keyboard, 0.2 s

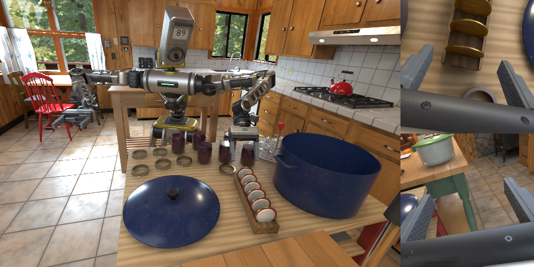R -493 303 705, 12 4 -99, -99 0 -13, 88. L 192 379 646, 5 77 -64, -100 0 -9, 82. Base. Camera 482, 2 41 91, 100 -5 0

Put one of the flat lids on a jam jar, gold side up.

L> d1 f14 s6
